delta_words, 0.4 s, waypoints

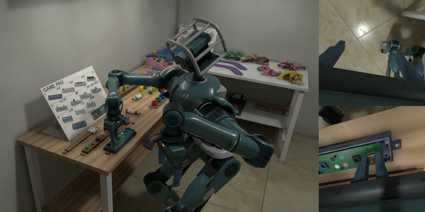R -189 791 1203, 0 100 1, -41 1 -91, 15. L 57 601 740, 0 100 0, -37 0 93, 110. Base. Camera 838, 2 44 90, 100 -5 0

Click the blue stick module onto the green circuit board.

R down 2 open 15 L down 1 B500500500
